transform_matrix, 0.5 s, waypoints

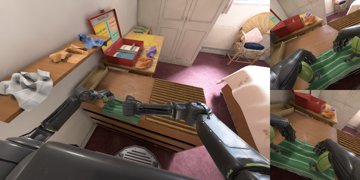R 407 152 747, 2 31 -95, 99 -10 -1, 40, tips 15 19 124, 21 74 126, 4 74 125, -12 75 122, -27 77 110. L 414 266 751, -5 -31 -95, -99 11 1, 40, tips 15 -19 124, 21 -74 125, 4 -74 125, -13 -75 122, -28 -77 109. Base. Head 12 50. Camera 97 19 1314, 63 13 -77, 21 -98 0
right matrix: 0.099 0.995 0.022 0.407 0.946 -0.101 0.309 0.152 0.309 -0.010 -0.951 0.747; gripper: 0.040; thumb: 0.015 0.019 0.124; index: 0.021 0.074 0.126; middle: 0.004 0.074 0.125; ring: -0.012 0.075 0.122; little: -0.027 0.077 0.110
left matrix: -0.098 -0.994 -0.046 0.414 -0.945 0.107 -0.309 0.266 0.312 0.013 -0.950 0.751; gripper: 0.040; thumb: 0.015 -0.019 0.124; index: 0.021 -0.074 0.125; middle: 0.004 -0.074 0.125; ring: -0.013 -0.075 0.122; little: -0.028 -0.077 0.109
base: 0.000 0.000 0.000
head: 0.208 0.872

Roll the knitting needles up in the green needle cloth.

right matrix: 0.036 0.976 0.217 0.409 0.953 -0.099 0.288 0.136 0.302 0.196 -0.933 0.724
left matrix: -0.164 -0.974 0.153 0.423 -0.939 0.107 -0.327 0.262 0.302 -0.198 -0.932 0.728
head: 0.206 0.872
